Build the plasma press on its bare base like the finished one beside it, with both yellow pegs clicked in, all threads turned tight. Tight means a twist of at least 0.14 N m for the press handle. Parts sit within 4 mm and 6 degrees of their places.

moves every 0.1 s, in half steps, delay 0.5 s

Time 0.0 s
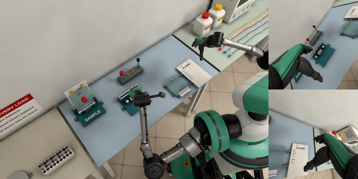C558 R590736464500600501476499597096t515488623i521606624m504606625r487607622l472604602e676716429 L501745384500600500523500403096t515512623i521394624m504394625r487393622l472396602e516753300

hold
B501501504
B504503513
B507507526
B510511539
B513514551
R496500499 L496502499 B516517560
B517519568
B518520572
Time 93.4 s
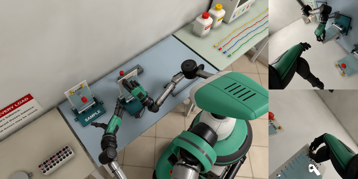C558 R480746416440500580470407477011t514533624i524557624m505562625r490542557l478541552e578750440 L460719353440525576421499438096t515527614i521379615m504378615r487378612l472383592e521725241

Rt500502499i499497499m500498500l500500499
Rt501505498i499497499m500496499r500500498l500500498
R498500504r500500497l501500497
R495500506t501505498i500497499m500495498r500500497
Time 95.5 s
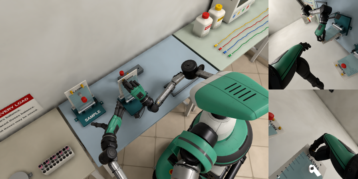C558 R479746416439499579471407477000t515540624i523549625m506558625r490543556l478542552e578750440 L460719353440525576421499438096t515527614i521379615m504378615r487378612l472383592e521725241

R530478468494498495500t500498499i500502499m500502499e502492505
R529448475487496486500t500498500m500503500e506476514
R524422488480496478500t500492500i500513500m500508500r500498503l500498503e509468521
R517410502475494474500t500486500i501518501m500513500r500497504l500499503e510462523
R510410514475494474500t500482500i500521501m500516500r500498507l501498505e510460523
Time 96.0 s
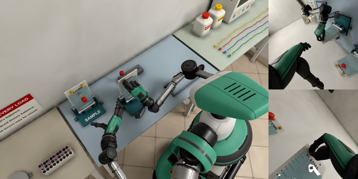C558 R481746415440500580469407477000t515540624i523550625m506558626r490543556l478542552e578751440 L460719353440525576421499438096t515527614i521379615m504378615r487378612l472383592e521725241

R503410529474494475500t500481501i500519501m500517500l500500503e510458519
R498412538474494475500i500513500m500510500r500500504l500500503e511458517
R493422548477494475500m500504500l500500502
R486436561477494475500i500502500m500499500r500500502
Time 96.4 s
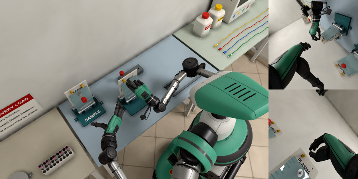C558 R486736410439514578461409486007t515536624i523554624m506562625r490542557l478541552e579747443 L460719353440525576421499438096t515527614i521379615m504378615r487378612l472383592e521724241

R479460575475494474500
R474488579475494474500l501500501
R474518576474494475500
R473544569474494475500l501499501e513504509
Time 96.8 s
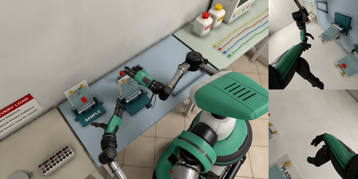C558 R487718415441540570444417500051t515514625i524579625m506582625r490540564l478540557e582738447 L460719353440525576421499438096t515527614i521379615m504378615r487378612l472383592e521725241

R474562559474494475500e511508506
R478570551474494475500
R480576543475494474500
R480580539475494474500
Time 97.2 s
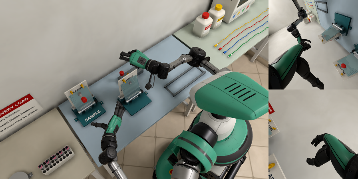C558 R484710429449563558428431511054t515512625i524581625m506581625r490540566l478540559e585732450 L460719353440525576421499438096t515527614i521379615m504378615r487378612l472383592e521725241

R480582535476494476500
R483584532476496476500
R484584530475496474500
R483584527475494474500
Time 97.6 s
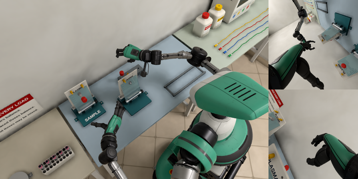C558 R478723442460582541416449520054t515512625i524581625m506581625r490540566l479539560e587734451 L460719353440525576421499438096t515527614i521379615m504378615r487378612l472383592e521724240

R483582523476494476500
R487578520480496478500
R492562516484496483500
R494544512489498487500
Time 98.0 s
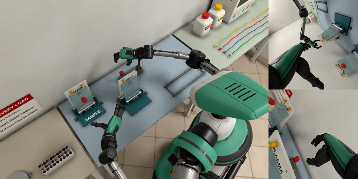C558 R475741449476594524407471523054t515512625i524581625m506581625r490540566l479539560e585738449 L460719353440525576421499438096t515527614i521379615m504378615r487378612l472383592e521724240

R496522507494498495500
hold
R502498501500500500500
hold
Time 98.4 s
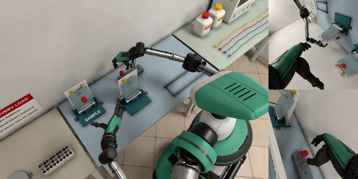C558 R472760454494600505403493523054t515512625i524581625m506581625r490540566l479539560e579740444 L460719353440525576421499438096t515527614i521379615m504378615r487378612l472383592e521724240

hold
R500514496502502501500t500503500i500497500m500497500
R500528491t500505500i500495500m500495500e510514507
R501532494502500501500i500495500m500495500
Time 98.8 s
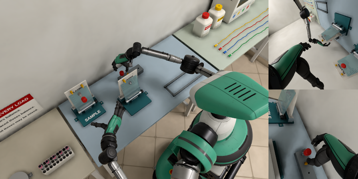C558 R471766455500600499402500521054t515512625i524581625m506581625r490540566l479539560e576739441 L460719353440525576421499438096t515527614i521379615m504378615r487378612l472383592e521724241

R499524497t500505500i500495500m500495500
R499516497t500505500i500495500m500495500
R501512498i500495500m500495500
Rt500505500i500495500m500495500
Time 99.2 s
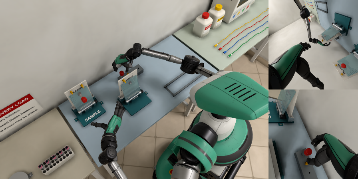C558 R471768455500600500402500522051t515514625i524579625m506579625r490540566l479539560e576740442 L460719353440525576421499438096t515527614i521379615m504378615r487378612l472383592e521724241

Rt500505500i500495500m500495500
Rt500506500i500495500m500495500
Rt500506500i500495500m500495500
Rt500506500i500495500m500495500
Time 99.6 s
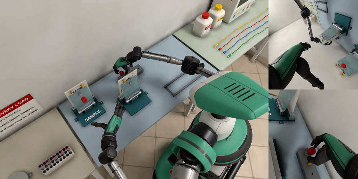C558 R471773454500600501402499522038t515520625i524573625m506573625r490540566l479539560e577743442 L460719353440525576421499438096t515527614i521379615m504378615r487378612l472383592e521725241

Rt500502499i500499500m500499500
Rt501509498i499497499m500497499r500500499l500500499
Rt501516495i499494498m500494497r500500497l500500497
R501492498t502520494i499491497m500491496
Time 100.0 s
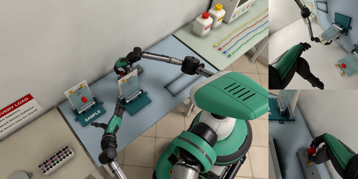C558 R471773454500600501402499521026t515525625i524566625m506567625r490540566l479539560e577743442 L460719353440525576421499438096t515527614i521379615m504378615r487378612l472383592e521725241

R501480498r500500497l501500497
R500466500502498501500i498490497m500490496r500500497l501501497
R501456498505496503500r500500497
R504434493514492503500r500500497l500500498
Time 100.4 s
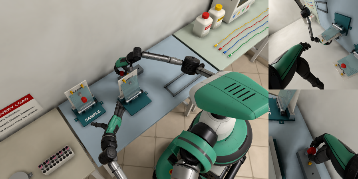C558 R471773454500600501402499522023t515527625i524565626m506566626r490540566l479539559e577743442 L460719353440525576421499438096t515527614i521379615m504378615r487378612l472383592e521725241

R506414489524486506500r500501497l500500498
R508402484530484507500
R510404480530484507500
R512406477530482507500r500501498l500501499e506458510
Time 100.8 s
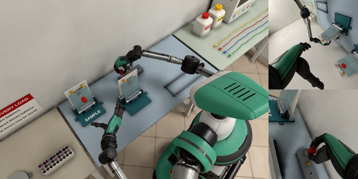C558 R471770454499600501402499521022t515528624i524565625m506565625r490540562l479539556e577742443 L460719353440525576421499438096t515527614i521379615m504378615r487378612l472383592e521725241

R516408474530482507500
R518410469530484507500
R522416462529484506500r499501499l500501499
R529422454529484506500
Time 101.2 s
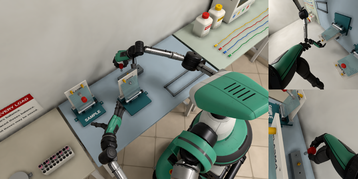C558 R472750452494598520401492510022t515528624i524565625m506565625r490541558l479540553e578736444 L460719353440525576421499438096t515527614i521379615m504378615r487378612l472383592e521725241

R535430446530484507500
R540446435531482505500
R545462427529482504500e517482511
R548488421529484506500e519490512
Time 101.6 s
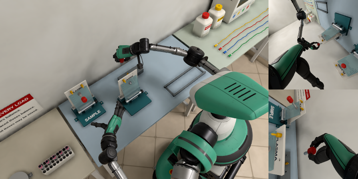C558 R475732448486591538401486496022t515528624i524565625m506565625r490541557l479541552e580728446 L460719353440525576421499438096t515527614i521379615m504378615r487378612l472383592e521725241

R549508419529484506500
R549530424529482506500
R547546427529482506500
R541558434529484506500
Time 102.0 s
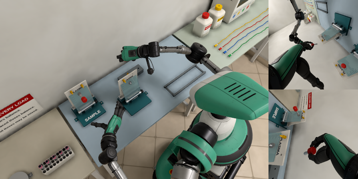C558 R483716435474578557404485478022t515528624i524565625m506565625r490542556l478542551e582722448 L460719353440525576421499438096t515527614i521379615m504378615r487378612l472383592e521725241

R536568440529484506500
R531578449531484505500e508522506
R525584457531484505500e506524505
R516584470529484506500e509530505
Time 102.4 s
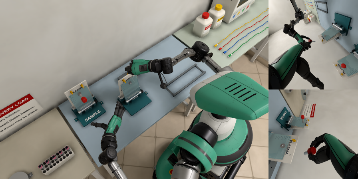C558 R493719418463562569408486463022t515528624i524565625m506565625r490542556l478542551e586722451 L460719353440525576421499438096t515527614i521379615m504378615r487378612l472383592e521724241

R508582484524484506500e513532505
R502568496519488503500e515526506
R498550504515490501500e513520505
R496524503e507508504
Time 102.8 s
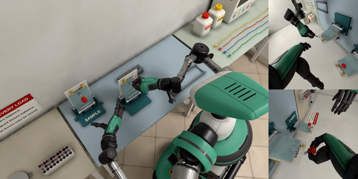C558 R499731407452545575413491451022t515528624i524565625m506565625r490542556l478542551e588727452 L460719353440525576421499438096t515527614i521379615m504378615r487378612l472383592e521724241

Re502502501
R500498500500500500500
hold
hold
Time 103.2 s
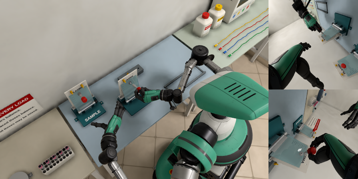C558 R501749403442528577420499440022t515528624i524565625m506565625r490542556l478542551e590734453 L460719353440525576421499438096t515527614i521379615m504378615r487378612l472383592e521725241

R498500504
R496500507
R495500509
R496498507501498503500
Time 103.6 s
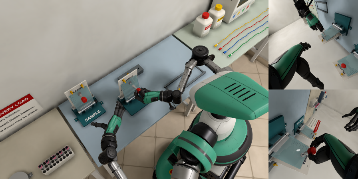C558 R501751403441526576421500439022t515528624i524565625m506565625r490542556l478542551e591735454 L460719353440525576421499438096t515527614i521379615m504378615r487378612l472383592e521725241

R496498507
R496500507
R496500507
R496500507
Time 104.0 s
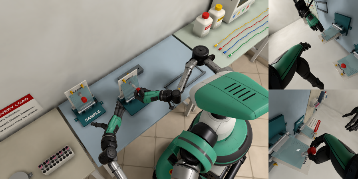C558 R500751404441526576421500439022t515528624i524565625m506565625r490542556l478542551e592735454 L460719353440525576421499438096t515527614i521379615m504378615r487378612l472383592e521725241

R495502506
R495502506
R496502507
R495502509
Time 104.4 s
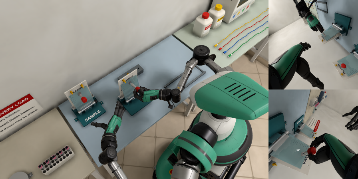C558 R499751406440525576422500438022t515528624i524565625m506565625r490542556l478542551e593735455 L460719353440525576421499438096t515527614i521379615m504378615r487378612l472383592e521725241

R500500500
Rt500519495r500501499
hold
hold
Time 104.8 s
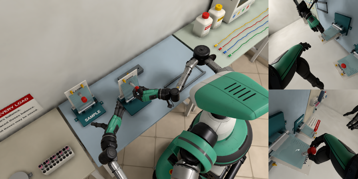C558 R498751407440525576422500438022t515528624i524565625m506565625r490542556l478542551e594735455 L460719353440525576421499438096t515527614i521379615m504378615r487378612l472383592e521725241

hold
hold
R503498499
R504498497
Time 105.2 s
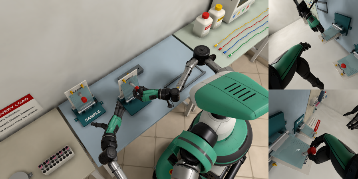C558 R498751407440525576422500438022t515528624i524565625m506565625r490542556l478542551e594735455 L460719353440525576421499438096t515527614i521379615m504378615r487378612l472383592e521725241

R505500496
R505502496t502519494i499491497
hold
hold
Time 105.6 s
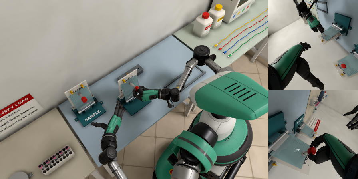C558 R498751407440525576422500438022t514528625i523564625m506565625r490543556l478542551e594735455 L460719353440525576421499438096t515527614i521379615m504378615r487378612l472383592e521725241

hold
R499500502
R498500504501502498500
R497502505
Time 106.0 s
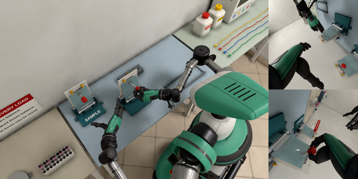C558 R499751406440525576422500438022t514528625i524564625m506565625r490543556l478542551e594736455 L460719353440525576421499438096t515527614i521379615m504378615r487378612l472383592e521725241

R495500504
R495502504
R496500507
R496502507
R495502504
